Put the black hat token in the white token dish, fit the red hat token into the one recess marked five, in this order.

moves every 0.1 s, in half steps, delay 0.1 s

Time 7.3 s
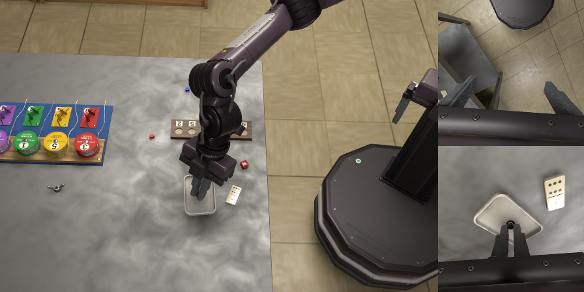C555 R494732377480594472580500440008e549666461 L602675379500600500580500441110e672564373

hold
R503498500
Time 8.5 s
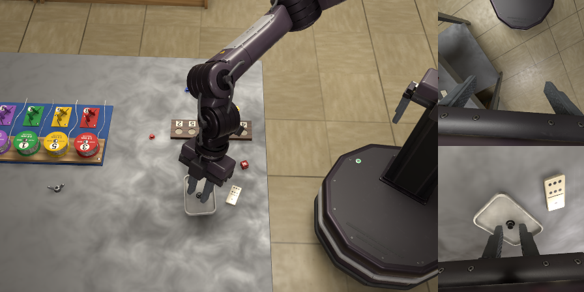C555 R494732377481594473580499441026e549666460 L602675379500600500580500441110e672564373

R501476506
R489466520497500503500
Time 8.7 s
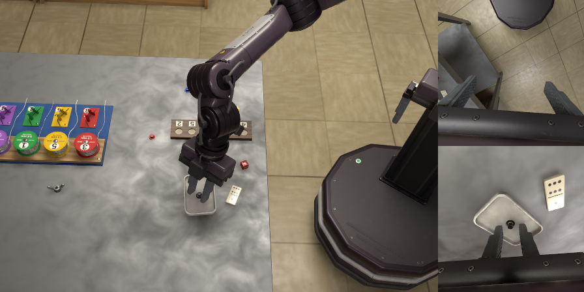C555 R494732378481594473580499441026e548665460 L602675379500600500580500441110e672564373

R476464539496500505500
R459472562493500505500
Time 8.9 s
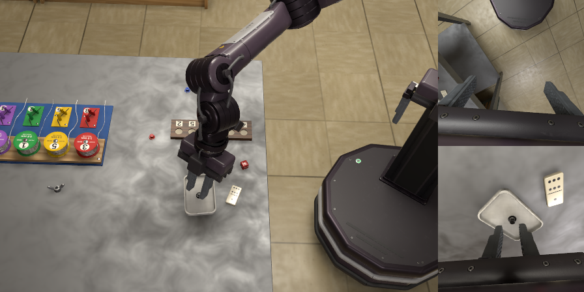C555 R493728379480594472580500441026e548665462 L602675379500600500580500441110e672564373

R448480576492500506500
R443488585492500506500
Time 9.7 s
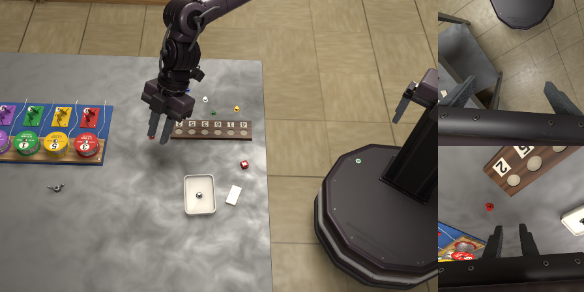C555 R469725413472588461580500441026e548657485 L602675379500600500580500441110e672564373

R487508523497500503500
R498504512
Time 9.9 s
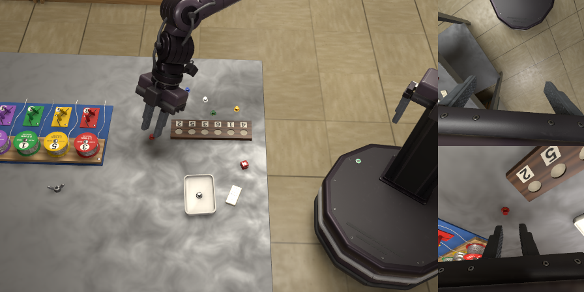C555 R465726417471587460581500441026e548657486 L602675379500600500580500441110e672564373

R502498504
hold
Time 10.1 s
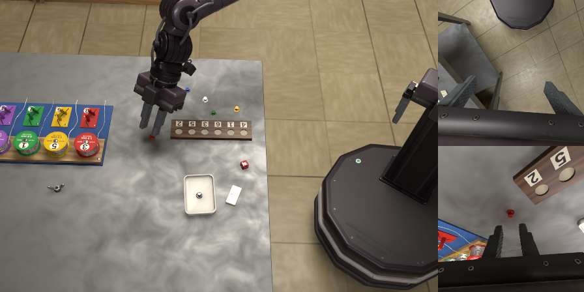C555 R465727419471586459581500441026e548657487 L602675379500600500580500441110e672564373

hold
hold
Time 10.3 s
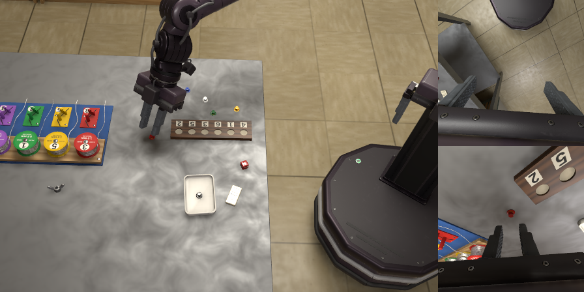C555 R464727419471586459581500441026e548657487 L602675379500600500580500441110e672564373

hold
R504498498
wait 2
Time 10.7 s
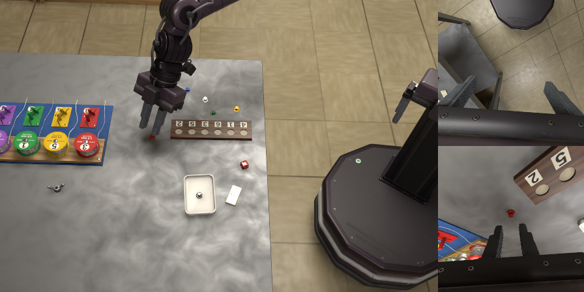C555 R465727418471586459581500441026e548657486 L602675379500600500580500441110e672564373

hold
R504508501
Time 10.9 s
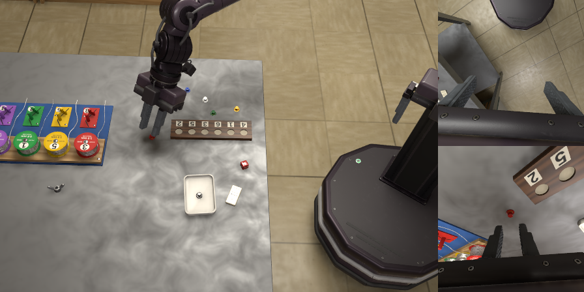C555 R465727418471586459581500441026e548657486 L602675379500600500580500441110e672564373

R506516499
R506520499
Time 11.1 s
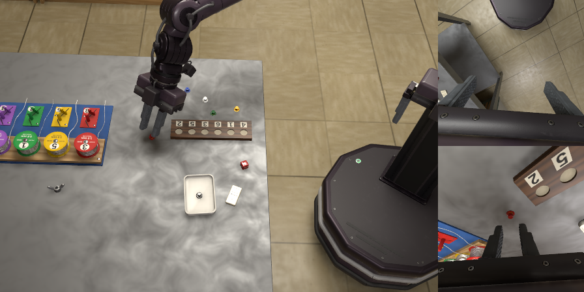C555 R465729418471586459581500441026e548657486 L602675379500600500580500441110e672564373

R504516501
R503510500
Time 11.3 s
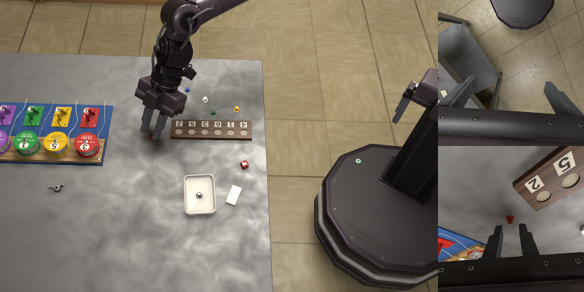C555 R465731418471587459581500441026e548658485 L602675379500600500580500441110e672564373

R503506500
R504502501
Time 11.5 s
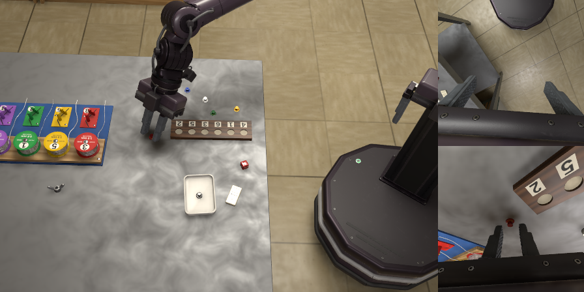C555 R465732418471586459581500441026e548659485 L602675379500600500580500441110e672564373

R504500501
hold
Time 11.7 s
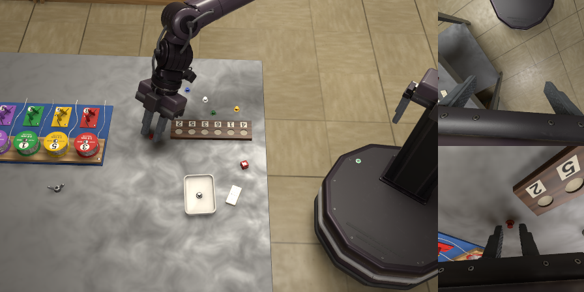C555 R465733418471586459581500441026e548659485 L602675379500600500580500441110e672564373

R504498501
R504498501502500501474
hold
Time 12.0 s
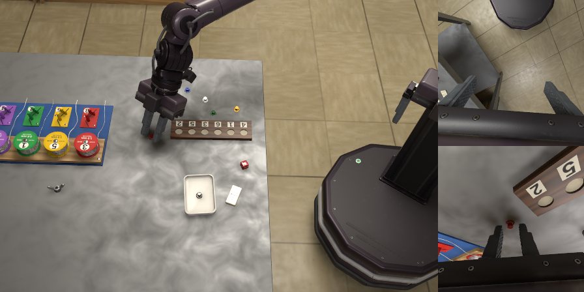C555 R465733418471586459581500441026e548659485 L602675379500600500580500441110e672564373

hold
hold
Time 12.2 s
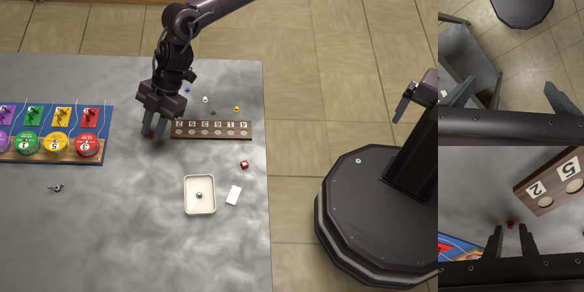C555 R465733418470587460581500441022e548659485 L602675379500600500580500441110e672564373

hold
hold
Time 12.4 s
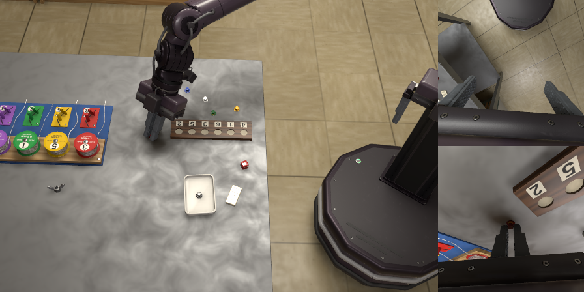C555 R465733418470587460581500441008e548659485 L602675379500600500580500441110e672564373

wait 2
R504486501
R506474502
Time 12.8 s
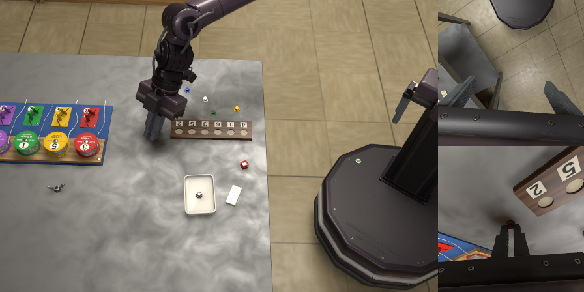C555 R465733418470587460581500441008e548659485 L602675379500600500580500441110e672564373

R520462504
R542456506
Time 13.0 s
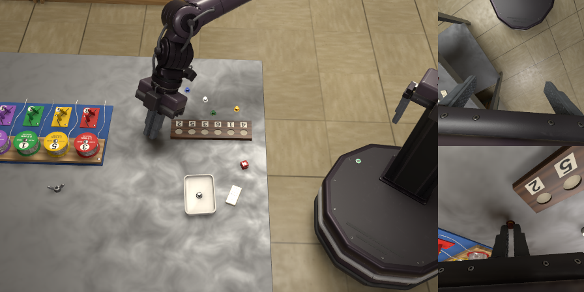C555 R465730418470587460581500441008e549657488 L602675379500600500580500441110e672564373

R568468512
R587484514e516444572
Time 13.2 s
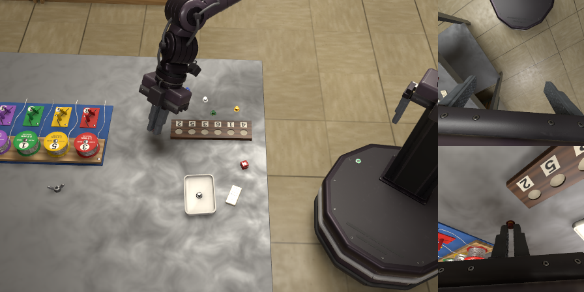C555 R469726419470587460580501441008e549656491 L602675379500600500580500441110e672564373

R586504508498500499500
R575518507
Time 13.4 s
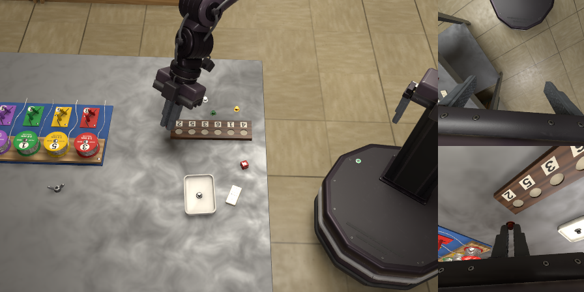C555 R478725420470587460580501440008e551650500 L602675379500600500580500441110e672564373

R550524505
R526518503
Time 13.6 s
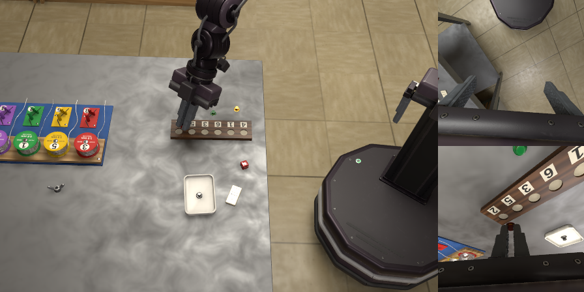C555 R486727421470587460580500440008e552644504 L602675379500600500580500441110e672564373

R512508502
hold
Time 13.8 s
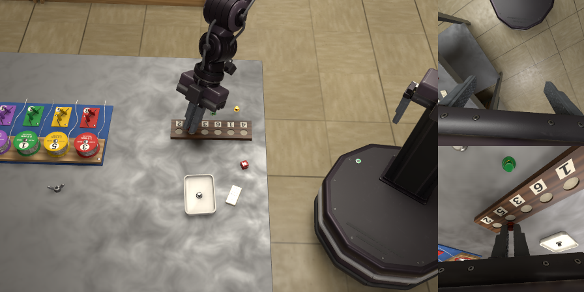C555 R489729421470587460580500440008e553643505 L602675379500600500580500441110e672564373

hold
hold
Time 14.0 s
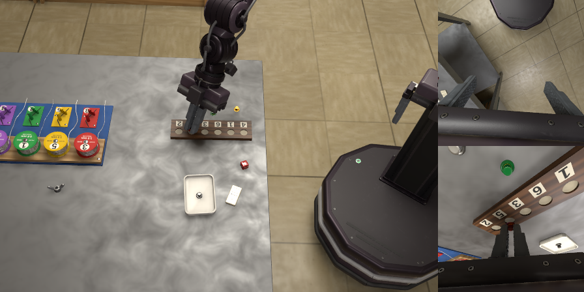C555 R489730421470587460580500441008e553643505 L602675379500600500580500441110e672564373

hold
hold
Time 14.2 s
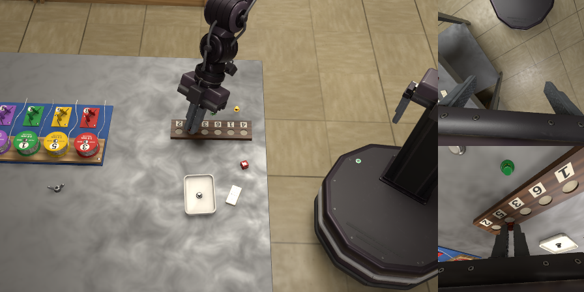C555 R489730421470587460580500441008e553643505 L602675379500600500580500441110e672564373

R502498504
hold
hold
